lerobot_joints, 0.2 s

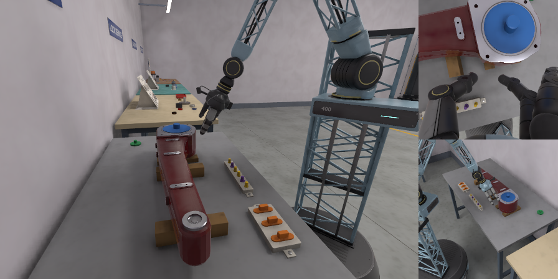R joints 40 30 -8 127 15 -1 81, 473 -470 172, 24 -36 -90, -79 -61 3, 44, tips 0 -35 176, 30 120 161, 0 32 178, -30 124 157. Torso joints 572. Camera 1149 125 441, -72 -60 -34, -64 76 1
{"j1.pos": 40.3, "j2.pos": 29.5, "j3.pos": -7.8, "j4.pos": 126.8, "j5.pos": 14.9, "j6.pos": -1.2, "j7.pos": 80.6, "grip.pos": 29, "thumb_x.pos": 0.0, "thumb_y.pos": -34.9, "thumb_z.pos": 176.1, "index_x.pos": 30.3, "index_y.pos": 120.1, "index_z.pos": 161.0, "middle_x.pos": 0.0, "middle_y.pos": 32.4, "middle_z.pos": 177.9, "ring_x.pos": -30.3, "ring_y.pos": 124.4, "ring_z.pos": 157.2, "t1.pos": 571.5}

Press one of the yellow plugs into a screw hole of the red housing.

{"j1.pos": 31.7, "j2.pos": 31.4, "j3.pos": -13.5, "j4.pos": 130.5, "j5.pos": 21.1, "j6.pos": -4.9, "j7.pos": 85.4, "grip.pos": 29, "thumb_x.pos": 0.0, "thumb_y.pos": -34.6, "thumb_z.pos": 176.1, "index_x.pos": 30.3, "index_y.pos": 125.3, "index_z.pos": 156.1, "middle_x.pos": 0.0, "middle_y.pos": 32.5, "middle_z.pos": 177.9, "ring_x.pos": -30.3, "ring_y.pos": 125.3, "ring_z.pos": 156.8, "t1.pos": 571.5}
